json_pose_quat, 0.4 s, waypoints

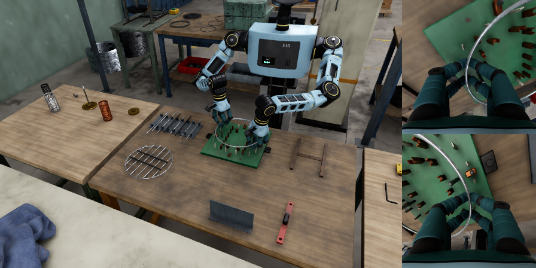R 425 -185 64, 8 15 -99, -47 -87 -17, 0, tips 19 -6 130, 19 7 130, -19 7 130, -19 -6 130. L 525 -5 63, -8 -15 -98, -46 -87 17, 0, tips 19 5 131, 19 -8 131, -19 -9 130, -19 6 129. Base. Camera 1482 167 871, -72 -32 -61, -37 93 -6
{"right": {"position": [0.425, -0.185, 0.064], "rotation": [0.081, -0.967, 0.242, -0.022], "gripper": 0.000, "thumb": [0.019, -0.006, 0.130], "index": [0.019, 0.007, 0.130], "middle": [-0.019, 0.007, 0.130], "ring": [-0.019, -0.006, 0.130]}, "left": {"position": [0.525, -0.005, 0.063], "rotation": [0.085, 0.967, -0.240, -0.021], "gripper": 0.000, "thumb": [0.019, 0.005, 0.131], "index": [0.019, -0.008, 0.131], "middle": [-0.019, -0.009, 0.130], "ring": [-0.019, 0.006, 0.129]}, "base": [0.000, 0.000, 0.000]}

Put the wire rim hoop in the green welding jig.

{"right": {"position": [0.428, -0.187, 0.034], "thumb": [0.019, -0.005, 0.129], "index": [0.019, 0.005, 0.129], "middle": [-0.019, 0.004, 0.129], "ring": [-0.019, -0.004, 0.129]}, "left": {"position": [0.528, -0.007, 0.035], "rotation": [0.084, 0.968, -0.236, -0.022], "thumb": [0.019, 0.003, 0.130], "index": [0.019, -0.005, 0.129], "middle": [-0.019, -0.008, 0.130], "ring": [-0.019, 0.004, 0.129]}, "base": [0.000, 0.001, 0.001]}
